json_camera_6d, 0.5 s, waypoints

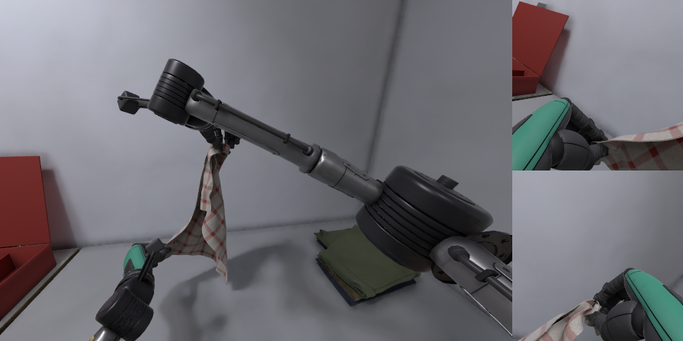R -87 -61 468, 8 62 78, 15 -78 61, 0, tips 16 47 121, 20 61 127, 2 57 126, -13 50 122, -27 51 109. L -252 218 528, 24 17 96, 90 34 -29, 0, tips 16 -41 124, 21 -50 126, 4 -45 124, -12 -47 122, -28 -49 109. Base. Head -8 8. Camera 545, 2 -95 -30
{"right": {"position": [-0.087, -0.061, 0.468], "rotation": [-0.985, -0.069, 0.156, 0.151, -0.780, 0.608], "gripper": 0.000, "thumb": [0.016, 0.047, 0.121], "index": [0.020, 0.061, 0.127], "middle": [0.002, 0.057, 0.126], "ring": [-0.013, 0.050, 0.122], "little": [-0.027, 0.051, 0.109]}, "left": {"position": [-0.252, 0.218, 0.528], "rotation": [0.375, -0.924, 0.072, 0.896, 0.341, -0.286], "gripper": 0.000, "thumb": [0.016, -0.041, 0.124], "index": [0.021, -0.050, 0.126], "middle": [0.004, -0.045, 0.124], "ring": [-0.012, -0.047, 0.122], "little": [-0.028, -0.049, 0.109]}, "base": [0.000, 0.000, 0.000], "head": [-0.141, 0.139]}

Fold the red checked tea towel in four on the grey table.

{"right": {"position": [-0.052, -0.033, 0.472], "rotation": [-0.996, -0.048, 0.072, 0.083, -0.767, 0.636], "gripper": 0.000, "thumb": [0.021, 0.080, 0.100], "index": [0.020, 0.031, 0.113], "middle": [0.005, 0.043, 0.118], "ring": [-0.013, 0.049, 0.122], "little": [-0.027, 0.051, 0.109]}, "left": {"position": [-0.283, 0.192, 0.500], "rotation": [0.641, -0.754, 0.147, 0.739, 0.554, -0.383], "gripper": 0.000, "thumb": [0.021, -0.083, 0.098], "index": [0.018, -0.024, 0.111], "middle": [0.006, -0.034, 0.118], "ring": [-0.012, -0.047, 0.122], "little": [-0.028, -0.050, 0.109]}, "base": [0.000, 0.000, 0.000], "head": [-0.141, 0.140]}
